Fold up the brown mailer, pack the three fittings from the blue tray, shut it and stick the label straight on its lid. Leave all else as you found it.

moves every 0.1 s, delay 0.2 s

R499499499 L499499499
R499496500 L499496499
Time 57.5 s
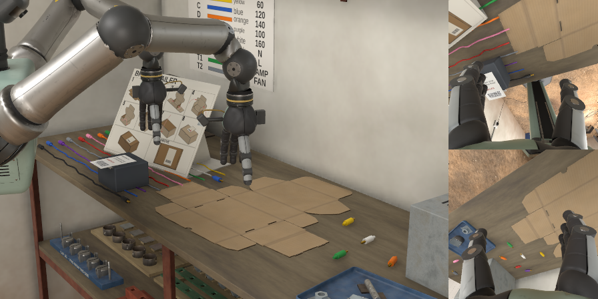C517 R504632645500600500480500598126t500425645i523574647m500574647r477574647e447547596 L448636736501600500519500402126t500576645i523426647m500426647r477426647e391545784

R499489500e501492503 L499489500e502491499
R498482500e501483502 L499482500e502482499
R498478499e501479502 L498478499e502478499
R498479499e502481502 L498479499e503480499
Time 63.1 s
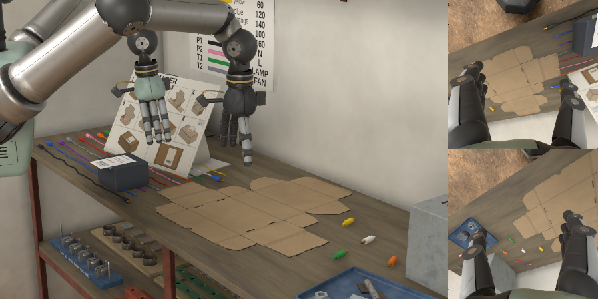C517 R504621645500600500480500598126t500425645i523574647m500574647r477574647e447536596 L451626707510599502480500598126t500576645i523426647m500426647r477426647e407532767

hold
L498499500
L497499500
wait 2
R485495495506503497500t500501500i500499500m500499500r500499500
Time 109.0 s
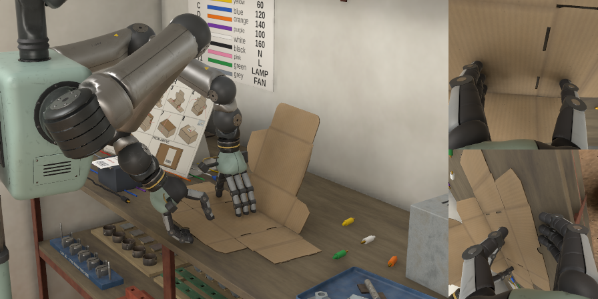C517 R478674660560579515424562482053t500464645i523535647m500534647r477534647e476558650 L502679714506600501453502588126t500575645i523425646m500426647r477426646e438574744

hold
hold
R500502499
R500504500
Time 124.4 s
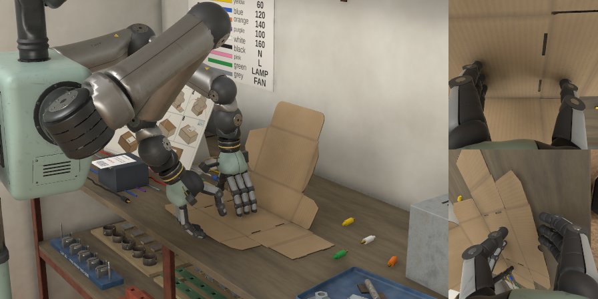C517 R486672660555581519423559474053t500464645i523535647m500535647r477534646e484552639 L502679714506600501452502588126t500576645i523425646m500426646r477426646e438575744

R501506500 Lm500499501
R500503499
Li500521506
Ri500501500
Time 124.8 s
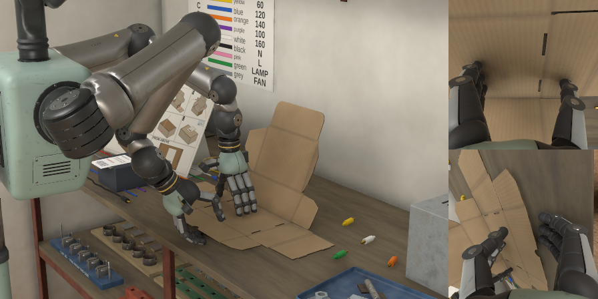C517 R485675660558579520426562474052t500464645i523534647m500534646r477534646e482556644 L502679714506600501452502588126t500575645i523425646m500425647r477426646e438575744

Lt500489504m500501500
R503502501i500502500r500501501
R507503503500499500500 Li500521507
R509503505m500501501 Lm500501500
R510503506i500503500m500502501e510505492
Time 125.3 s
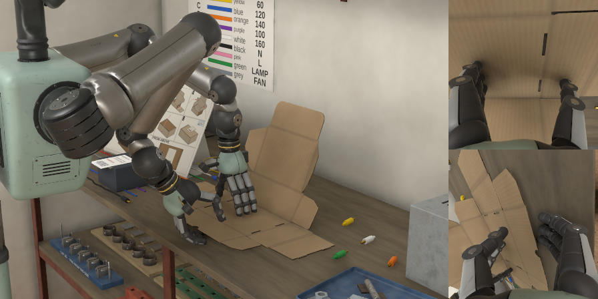C517 R486675661558579520426561474052t500464645i523533646m500533646r477533646e483556642 L502679714506600501452502588126t500575645i523425646m500425647r477426646e438575744

R509503505e511508492 Li500521506
R508503504m500503501r500503501e512510492
R508503505i500503501m500503501e509510495
R508504505 Li500521506
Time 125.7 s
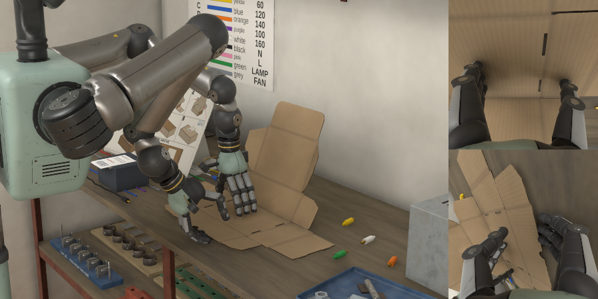C517 R488675662557580520425560473052t500464645i523534646m500533647r477535646e487557638 L502678714506600501452502588126t500576645i523426647m500426646r477426646e438575744

R508503504
R507502504 Lm500501500
R507501504m500502500r500498502
R506500504r500497502
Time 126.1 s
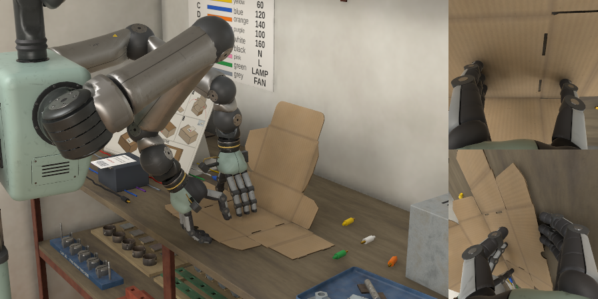C517 R489675663556580521425560472053t500464645i523536647m500535647r477538646e489557636 L502678714506600501452502588126t500576645i523426647m500426646r477426646e438575744

R506499504501502499500i500499500m500500499r500495502 Lt500489505i500521505m500501501
R506498504m500498499
R506497504r500492501
R505496504500501499500i500499500r500489501
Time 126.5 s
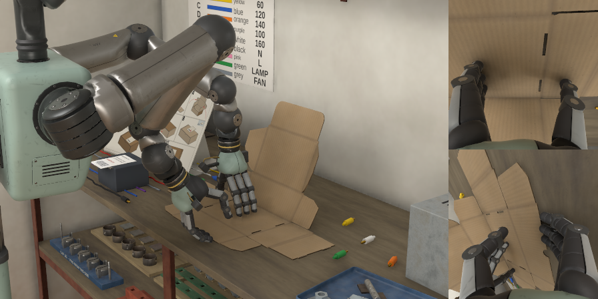C517 R490674663556581520424559473054t500464645i523536647m500536647r477541647e490556634 L502678714506600501452502588126t500576645i523427647m500427647r477426646e438575744

R505495504r500487500 Lt500488504
R505494504501501500500r500484499
R505494504r500482498
R506494504501502500500r500480497 Lm500500499
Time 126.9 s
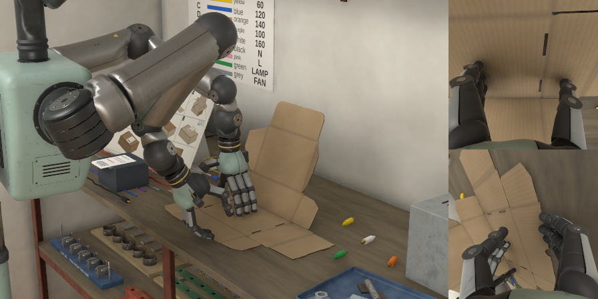C517 R491672663555581520424559472053t500464645i523535647m500535646r477544648e490555633 L502678714506600501452502588126t500576645i523426647m500427647r477426646e438575744

R506494505501502500500r500478497 Li500520506
R507494505501501500500r500477496 Lt500488504
R508494506501501500500r500475496
R509493506501502500500r500474496
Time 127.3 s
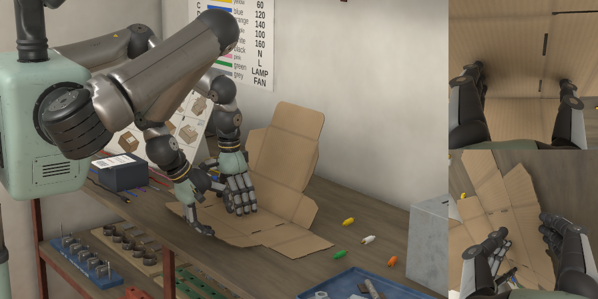C517 R491670664553583519423556471053t500464645i523535647m500535646r477543647e492552629 L502678714506600501452502588126t500576645i523426646m500426646r477426646e438575744

R510493507501502500500r500473495
R510494507501502500500r500472495 Lt500489503
R510494507502502500500r500470494
R511494508r500469494
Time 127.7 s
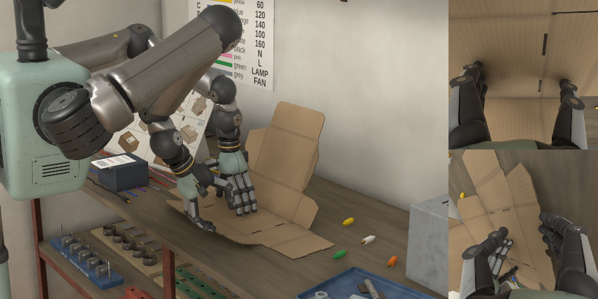C517 R492667664550585518421553470053t500464645i523535647m500535646r477542647e493550624 L502678714506600501452502588126t500575645i523426646m500426646r477426646e438575744

R510495508502502499500r500468494 Lm500500501
Rr500469494
Rr500468494 Lt500488504
Lt500488505
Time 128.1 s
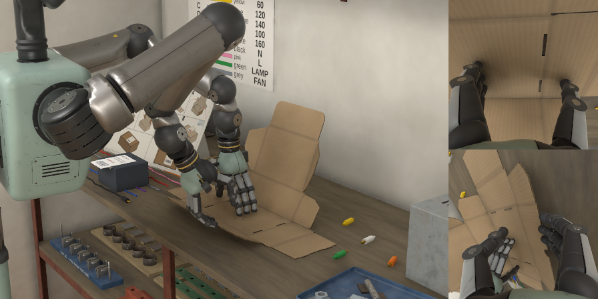C517 R493666665548586517420551469051t500464645i523535647m500533646r477539646e494549621 L502679714506600501452502588126t500576644i523426647m500426647r477426646e438575744

Rm500502501r500468494
R509499507m500503501r500468493
R511497508502502499500r500468493
R512496509501502501500m500505501r500468493
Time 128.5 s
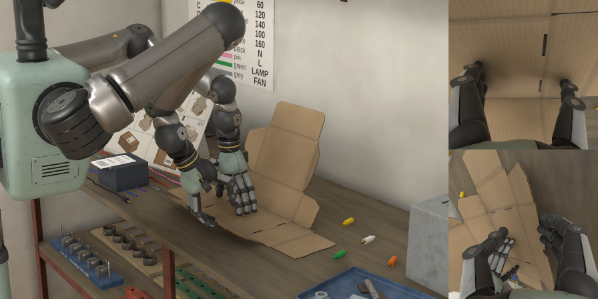C517 R493665665548586517420551469050t500464645i523535647m500531646r477537646e495548621 L502678714506600501452502588126t500576645i523426647m500426647r477426646e438575744

R513496509501502502500m500506501r500468493
R514496510500503503500m500507501
R516496511500503504500m500508501
R517497511500503504500m500510501r500468492 Lm500500499
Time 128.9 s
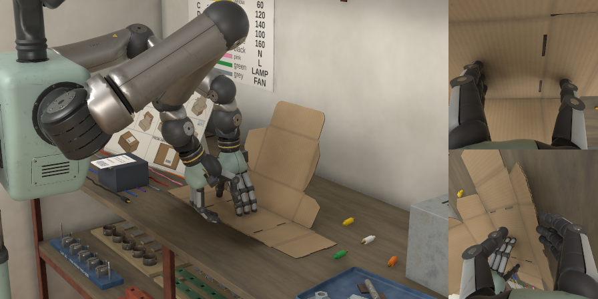C517 R495663666542589516417545467048t500464645i523535647m500530646r477535646e497547614 L502678714506600501452502588126t500576645i523426647m500426647r477426646e438575744

R517498512499503505500m500511502
R518499512498503506500m500513502e503502494
R520500513498503507500m500515503e504503495
R520503513498503508500m500517503r500470493e505507498 Lm500500501
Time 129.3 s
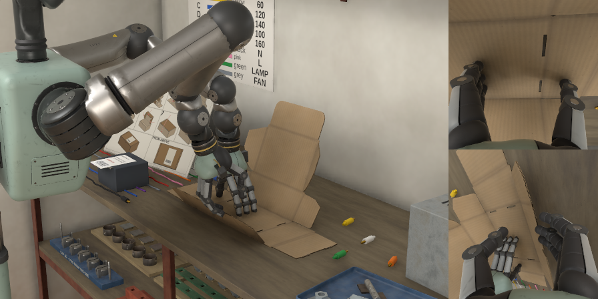C517 R499660669532594512412534465045t500464645i523535647m500527645r477534646e499546608 L502678714506600501452502588126t500576645i523426647m500426646r477426646e438575744

R517503509497502509500m500501500r500487497
R511499506498501507500m500494499r500496500 Li500519506
R505498503m500493499r500500501
Rr500504502
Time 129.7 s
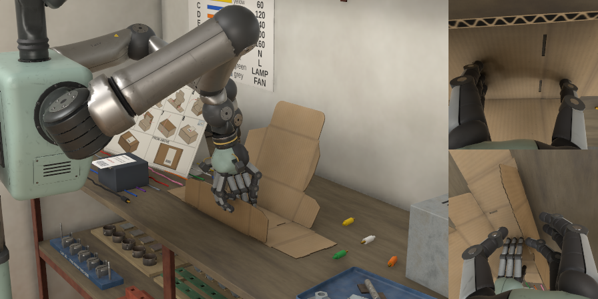C517 R506661673519598508408521466058t500464645i523535647m500539647r477510642e501549607 L502678714505600501452502588126t500576645i523426647m500426647r477426646e438575744

R501499501500500500500m500497500r500508503
R501500500r500512504
Rm500499500r500516503 Lm500501500
Rr500516502
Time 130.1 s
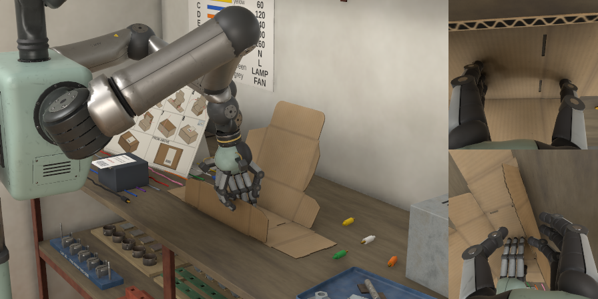C517 R506660674519598507408520466053t500464645i523535647m500535647r477518645e501549607 L502678714506600501452502588126t500575645i523426647m500426647r477426646e438575744

Rr500513501 Lt500489504i500519505
Rr500509500
hold
hold
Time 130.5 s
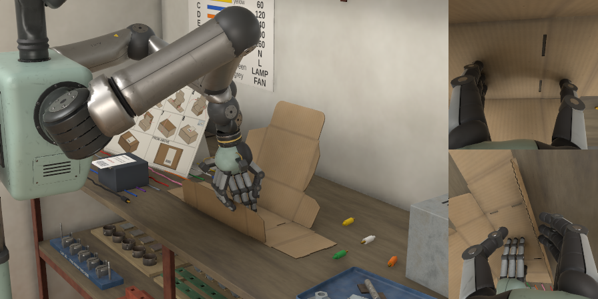C517 R506661673519598507408520466053t500464645i523535647m500534647r477538647e501549606 L502678714506600501452502588126t500576645i523426647m500426647r477426646e438575744

Rr500498500
Rr500497500
R498501499500500498500r500495500
R492503494502500493500r500494499
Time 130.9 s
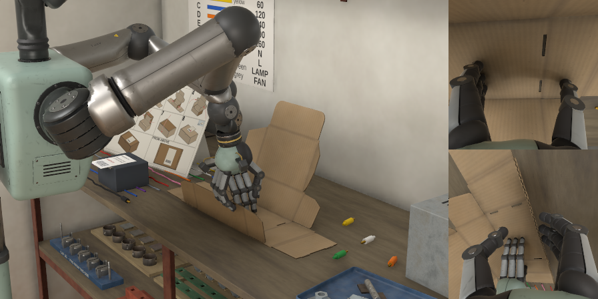C517 R506661673519598507408520466053t500464645i523535647m500535647r477540647e501549607 L502678714506600501452502588126t500576645i523426647m500426647r477426646e438575744

R486505490505500488500r500494499
R483508488505499489500r500494499
R483511488503500492500
R485514489501501496500r500496500
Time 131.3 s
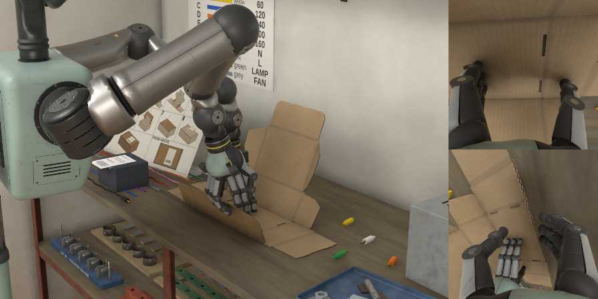C517 R501663670532594512412534467053t500464645i523535647m500534647r477535646e500548608 L502678714506600501452502588126t500576645i523426647m500426647r477426646e438575744

R484515490500502498500r500498500 L494513498
R481512491500505500500r500501501e496505516 L494507497i500518505
R479509492500507500500e493502519 L495500497
R478508492500508500500 L498494496
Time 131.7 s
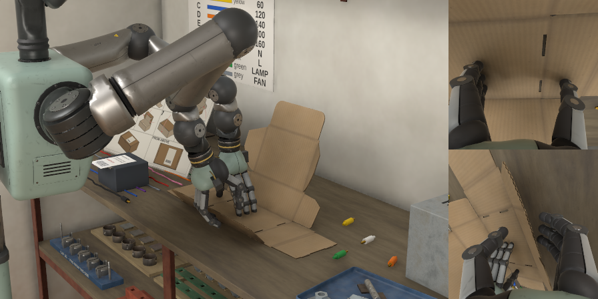C517 R494669666536593512412538471053t500464645i523535647m500534647r477533646e499551614 L502678714505600501453502588126t500575645i523427647m500426647r477426646e438575744

R479507493500508500500r500501500 L501491496502501500500t500494502
R486504495 L501493496t500503499i500506502
L500496497t500508497i500489497
Lt500509497i500484496
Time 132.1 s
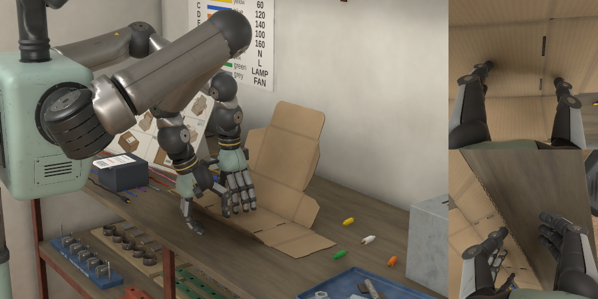C517 R486671663537593508410538480053t500464645i523535647m500534647r477534647e496552621 L502676713505600502454500589123t500567648i523443651m500426647r477426646e439573743

hold
Li500492497
Lt500501499
B502495506
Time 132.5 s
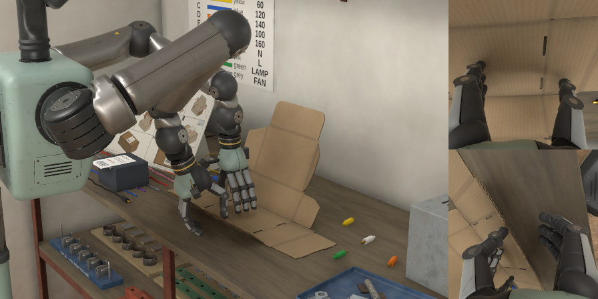C517 R486671663537593508410538480053t500464645i523535647m500534647r477534647e496552621 L502675712505600503454500589126t500575645i523428648m500426647r477426646e439572743

B507483520
B513469535
B517461543
R503501497 B516463540
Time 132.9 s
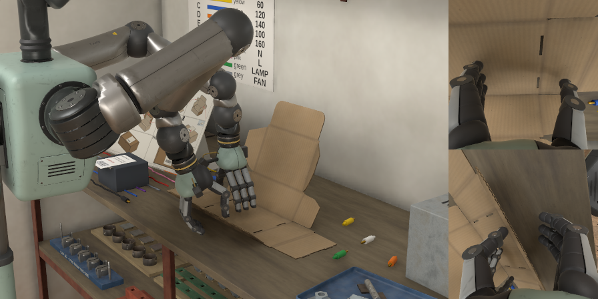C517 R489671665537593510411538474053t500464645i523535647m500534647r477534647e502552623 L502675715505600503449500586126t500575645i523426647m500426647r477426646e438573741

B511475528
B504490512
hold
hold
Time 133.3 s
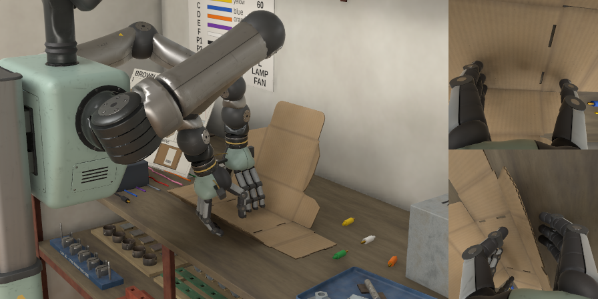C517 R498672664534593514413537467053t500464645i523535647m500534647r477534647e512552625 L506676715504600504442499581126t500575645i523426647m500426647r477426646e438573738

hold
hold
hold
hold
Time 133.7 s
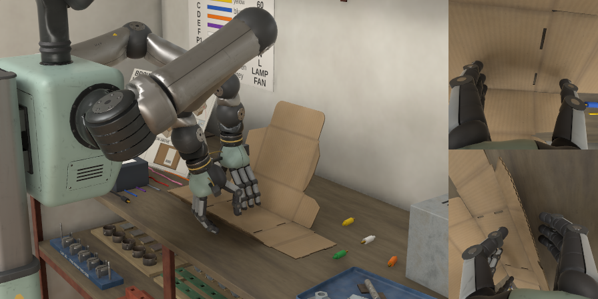C517 R495671666535593513414538467053t500464645i523535647m500534647r477534647e511552626 L504675717504600503442500581126t500575645i523426647m500426647r477426646e437573738

L498499500
hold
hold
L499506500
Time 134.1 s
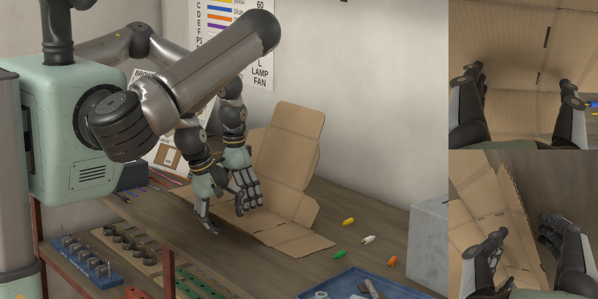C517 R496672666535593513413538467053t500464645i523535647m500534647r477534647e512552626 L505675717504600503442500581126t500575645i523426647m500426647r477426646e438572738

L500512501
L499512501
L499509501
R501498502 L499510500
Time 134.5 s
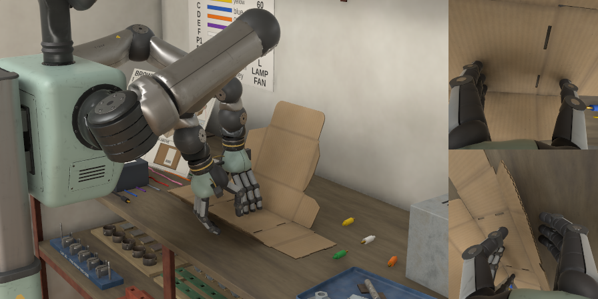C517 R496671666535593513413538467053t500464645i523535647m500534647r477534647e512552626 L505678717505600503442501581126t500575645i523425646m500426646r477426646e438575738

R503495505500501500500 L499510499i500502501
R506491507 Li500503501
R508487506
R511485507 Li500503502
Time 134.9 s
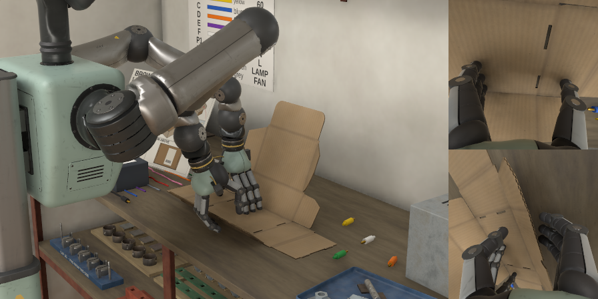C517 R497669667535593513413538468053t500464645i523535647m500534647r477534647e512551625 L505679717505600502442502581126t500576644i523424646m500426646r477426646e438575738

R513485509
R517487512 Lt500499501i500504502
R520489515r500498500 Li500504502
R522494516r500496500
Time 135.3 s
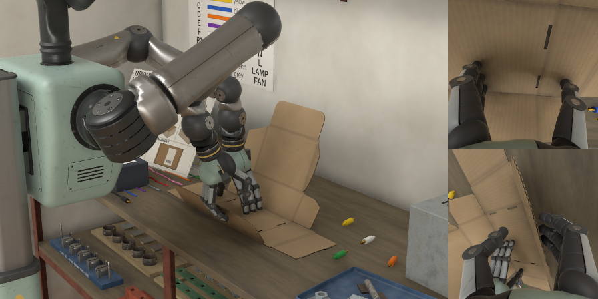C517 R502663671535593513413538468053t500464645i523535647m500534647r477537647e513548620 L505679717505600502442502581126t500576644i523425646m500426646r477426646e438575738

R523499516r500495499e503502498 Li500504502
R521504515r500494499
R520508514r500493499
R517511511r500492499 Li500505502
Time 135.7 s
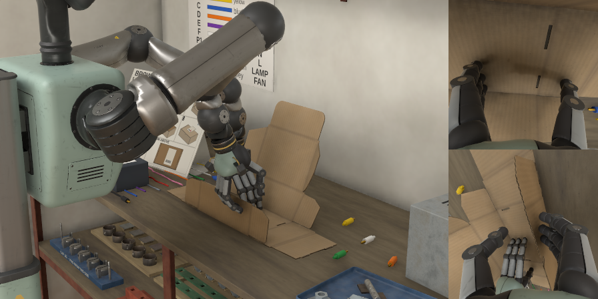C517 R512663678535593513413537467053t500464645i523535647m500534647r477539647e514549619 L505679717505600502442502581126t500576645i523425646m500426647r477426646e438575738

R513511509r500492499 Lt500498501
R509511506r500491499
R505511503r500490499 L498511500
R504509502
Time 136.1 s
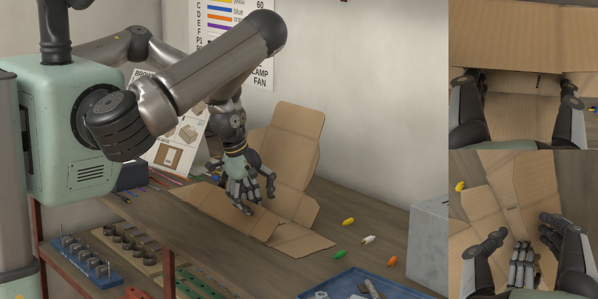C517 R516666681534593513413537467053t500464645i523535647m500534647r477538646e515552620 L505679717505600501442502581126t500576645i523425646m500426647r477426646e438575738

Rr500490501
Li500506502
Rr500490502
hold
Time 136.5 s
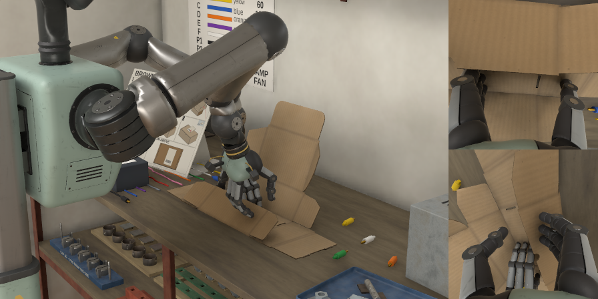C517 R516667681533593514413536466053t500464645i523535647m500534647r477536645e516554620 L505679717505600502442502581126t500576645i523425646m500426647r477426646e438575738

Lt500497501
R504505502t500498500i500502500m500502500r500492502
R502500501t500494500i500505500m500506500r500496502 Lm500500501
R498494498500501497500t500491500i500508500m500509500r500501502
R491490494t500489500i500511500m500511500r500505501 Li500507502
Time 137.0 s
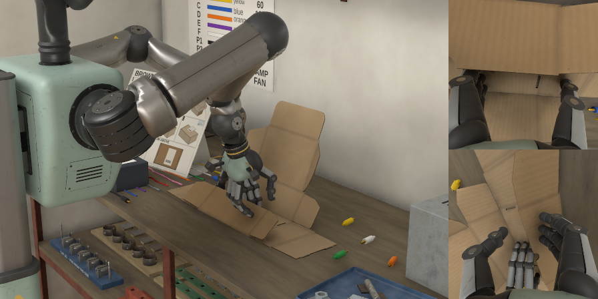C517 R516667681533593514413536466054t500463645i523536647m500535647r477536646e516553619 L505679717505600502442502581126t500576645i523425646m500426647r477426646e438575738

R485489489t500488500i500512500m500511500r500510501 Li500507503
R480491485t500488500i500512500m500512500r500516500e493488500
R479493483499502500500t500487500i500511500m500512500r500519499e494489499 Lt500496502i500508503m500500499
R483487477498509505500t500487500i500511500m500512500r500521498e500489488
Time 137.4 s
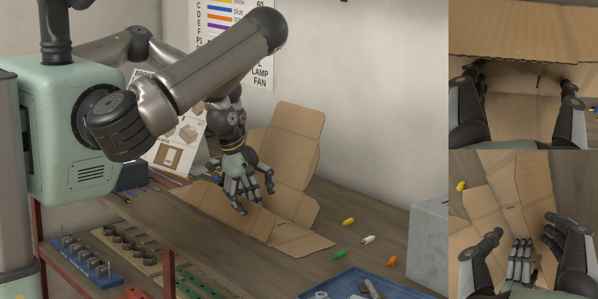C517 R512663678535593514413537467078t500452645i523548647m500548647r477544648e514549618 L505679717505600502442502581126t500576645i523425646m500426647r477426646e438575739

R490481471498517510500t500486500i500511499m500511499r500514498e506488475 Li500508503
R495481468499523510500t500488500i500512500m500511500r500509499
R499486467501525509500t500490500i500512499m500511499r500507499
R503492469503528507500t500490500i500510500m500508501r500508500 Li500509503
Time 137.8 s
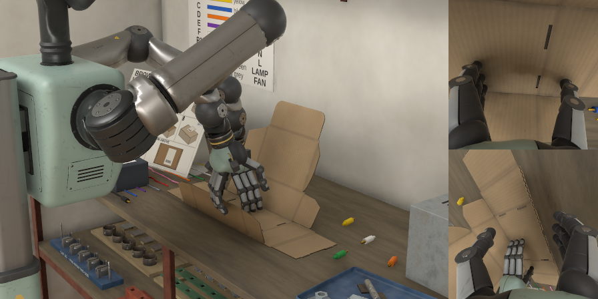C517 R506657669530595508407531478104t500439645i523560647m500560647r477565647e515545613 L505679717505600502442502581126t500576645i523425646m500426646r477426646e438575738

R505497470505530505500m500506500 Li500509504
R506499471505530504500 Lm500501501
R507498471505530503500t500498500e509503468
R507498471505530503500e507502466 Lt500496502i500510504
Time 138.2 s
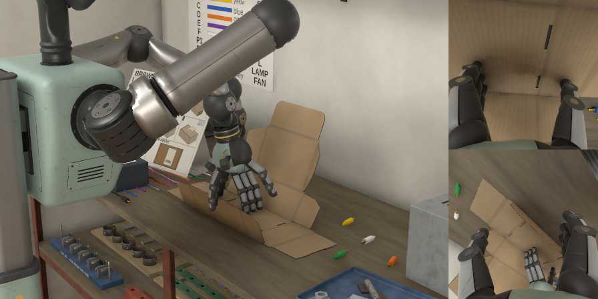C517 R506654654521598502405520524126t500426645i523574647m500573647r477575646e521545595 L505679717505600502442502581126t500576645i523425646m500426646r477426646e438575738

R507499471506530503500e507505464
R507502471506529503500e506508464 Lt500495502
R508506472505525502500 Li500510503
R508517475504518500500
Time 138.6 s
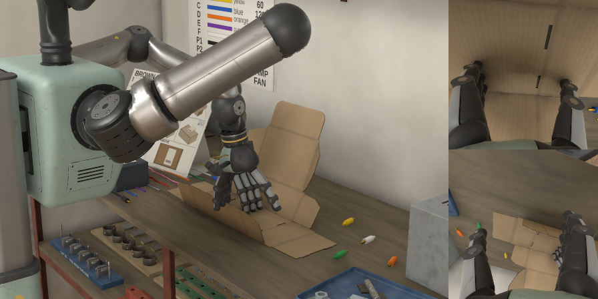C517 R509653641518598503425512565126t500424645i523574647m500574647r477574647e524547579 L505679717505600501442502581126t500576645i523425647m500426647r477426646e437575738

R508528479504510499500
R509534484503504498500
R510535488502501497500e513536490
R511531495501500497500
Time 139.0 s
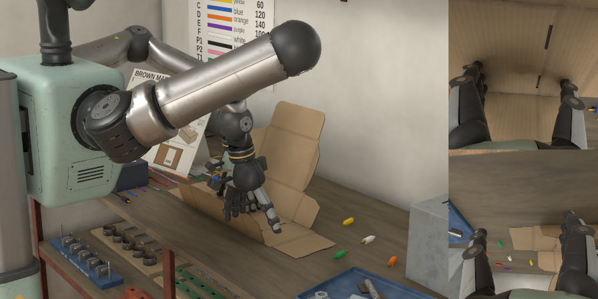C517 R513662631518598505442506581126t500424645i523574647m500574647r477574647e528556570 L505679717505600501442502581126t500576645i523425646m500426647r477426646e437575739

R511525501 Li500511504m500501500
R513514508e505517501 Lt500494502
R515505512e504515499
R515500513e503509500
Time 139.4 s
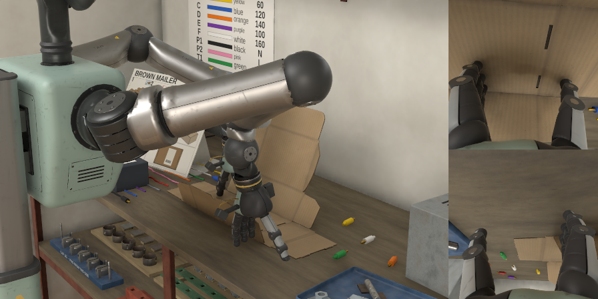C517 R518674629521598506443507582126t500424645i523574647m500574647r477574647e531567569 L505679717505600501442502581126t500576645i523425646m500426647r477426646e437575739

R514499513e501503506
R512499516499500501500e501499511
R511500518498500503500e501498516
R510500522496500505500 Li500512504
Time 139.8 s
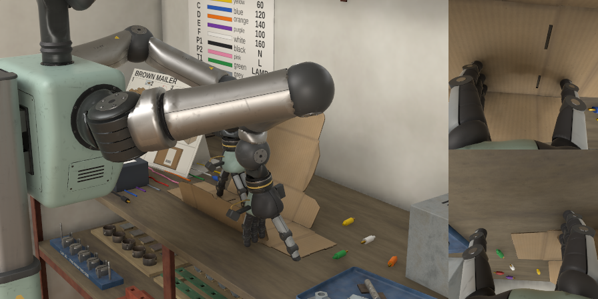C517 R524675634521598506443507582126t500424645i523574647m500574647r477574647e532569571 L505679717505600501442502581126t500576644i523425646m500426646r477426646e437575739

R509500526495500507500 Lt500493503
R506500530493501509500
R502499532493501510500r500500499
R497499535496500506500e494497542 Li500512505
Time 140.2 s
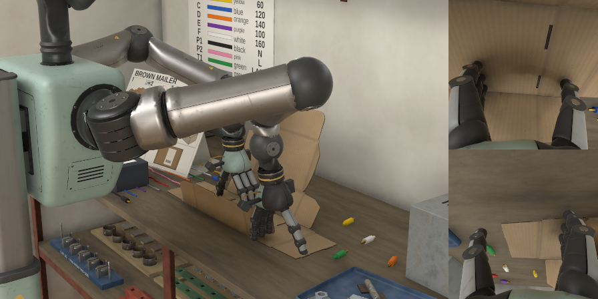C517 R529675644512599500442507581126t500424645i523574647m500574647r477573647e532569583 L505679717505600501442502581126t500576644i523425646m500426646r477426646e437575739

R493500534498500502500r500502499e492495539
R488499530
R483500525i500507497 Lt500493503
R483500515i500509497 Li500513504
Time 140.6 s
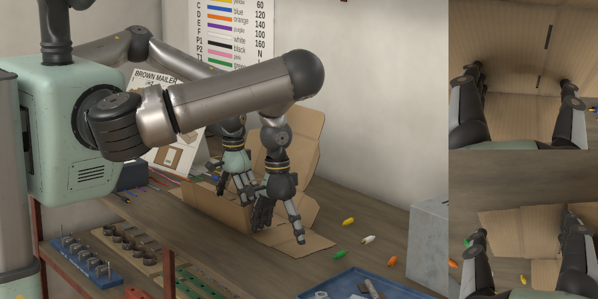C517 R527675658504600494442507581126t500424645i523567649m500573647r477574646e530568600 L505679717505600501442502581126t500576645i523425647m500426646r477426646e437575739

R486500507i500508497
R492500502i500506497
R497500500
Lm500500501
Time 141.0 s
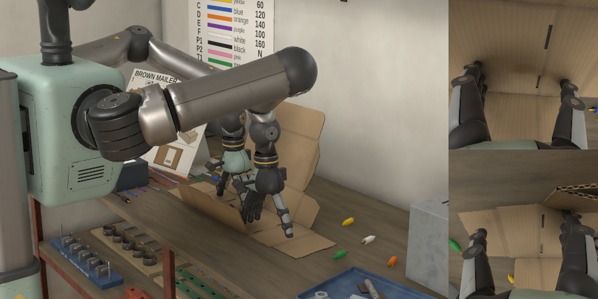C517 R521674664504600494442507581126t500424645i523575647m500573647r477574646e529569604 L505679717505600501442502581126t500576645i523425647m500426646r477426646e437575739

R500500500 Lt500492503
Ri500501500
Ri500500501 Li500514504m500501500
Ri500499501
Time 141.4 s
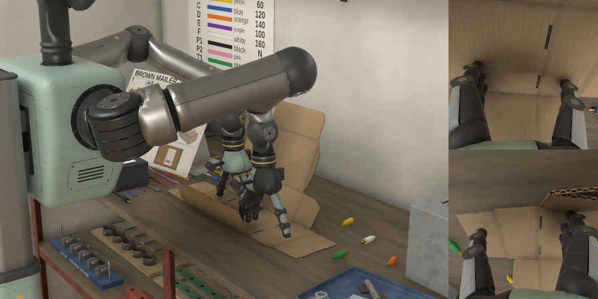C517 R521674664504600494442507581126t500424645i523577645m500573647r477574646e529569604 L505679717505600501442502581126t500576645i523425646m500426647r477426646e437575739

hold
R500500501i500498501
Ri500497501 Lm500501500
R500500501
Li500515505
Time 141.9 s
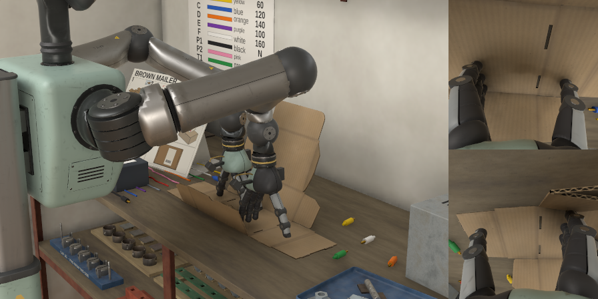C517 R521674664504600494442507581126t500424645i523576646m500573647r477574646e529569604 L505679717505600502442502581126t500576645i523425646m500426647r477426646e438575738

Ri500498500
hold
R505500497
R514500493
R520500484 Li500516505
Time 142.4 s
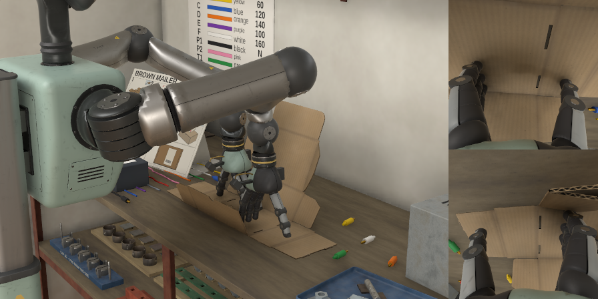C517 R521674664504600494442507581126t500424645i523573646m500573647r477574646e529569604 L505679717505600502442502581126t500576645i523425646m500426646r477426646e438575738

R519500471e506497473
R527499469i500501500e506496469 Lt500492504i500516506
R541498479e504499478 Lm500502501
R552497489e502501489
